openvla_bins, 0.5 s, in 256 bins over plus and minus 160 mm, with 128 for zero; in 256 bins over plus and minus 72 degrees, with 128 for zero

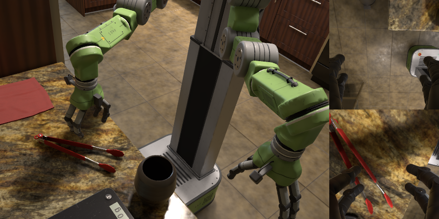R -231 42 967, -12 74 66, 60 -47 64, 75, tips 18 -46 147, 18 45 146, -18 45 146, -18 -45 147. L 217 191 717, -12 74 66, -61 -58 55, 126, tips 18 74 147, 18 -74 147, -18 -74 147, -18 74 147. Camera 773, 12 -74 -66

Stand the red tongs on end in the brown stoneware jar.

111 142 111 124 114 119 151 128 128 128 128 128 128 128 128 128 128 128 128 128 128 128 128 128 128 255 128 128 128 128 128 128 128 128 128 128 128 128
